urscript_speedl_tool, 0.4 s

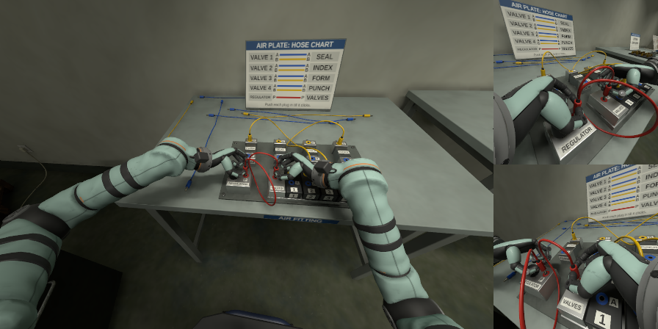R 64 350 307, -86 51 2, 3 1 100, 3, tips 14 27 90, 15 48 92, 5 38 52. L -10 355 313, 74 62 -28, -37 2 -93, 3, tips 15 -27 90, 15 -48 92, 5 -38 53. Base. Head 9 33. Camera 421, -2 72 69, 100 3 0

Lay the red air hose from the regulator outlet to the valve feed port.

speedl(in_tool([-0.012, 0.000, 0.008, 0.00, 0.00, 0.00]), a=5) # right
rq_move(255) # right
set_thumb([0.000, 0.000, 0.000]) # right
set_index([0.000, 0.000, 0.000]) # right
set_middle([0.000, 0.000, 0.000]) # right
speedl(in_tool([-0.011, 0.003, 0.009, 0.00, 0.00, 0.00]), a=5) # left
rq_move(255) # left
set_thumb([-0.001, -0.004, -0.001]) # left
set_index([0.000, 0.000, 0.000]) # left
set_middle([0.000, 0.000, 0.000]) # left
set_base([0.000, 0.000, 0.000])
set_head([0.00, 0.00])
